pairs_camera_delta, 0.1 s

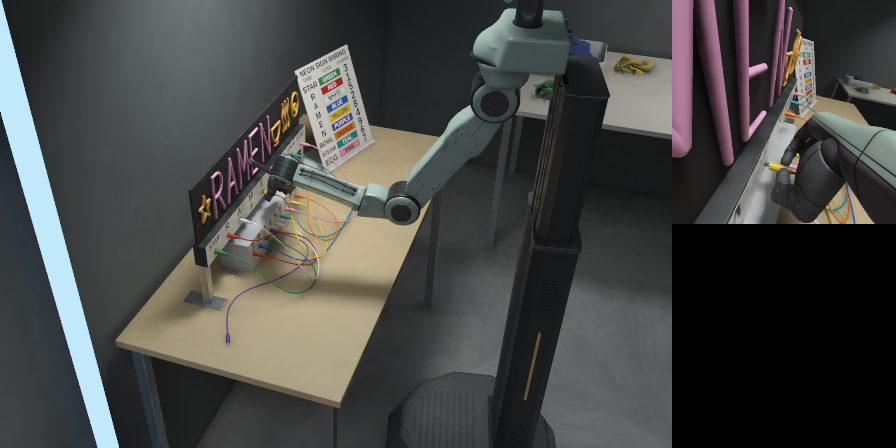R -199 -91 2336, -39 61 69, 40 -57 72, 0, tips 23 41 129, 25 65 131, 8 54 77, -13 51 69. Base. Camera 2305, 0 -81 -59

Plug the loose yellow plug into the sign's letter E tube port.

position x=-2 y=-1 z=-1 grip=+1 thumb thumb_x=+3 thumb_y=+18 thumb_z=-9 index index_x=+4 index_y=-16 index_z=-10 middle middle_x=+0 middle_y=+0 middle_z=+0 ring ring_x=+0 ring_y=+0 ring_z=+0 | base forward=+0 left=+0 turn_left=+0.0
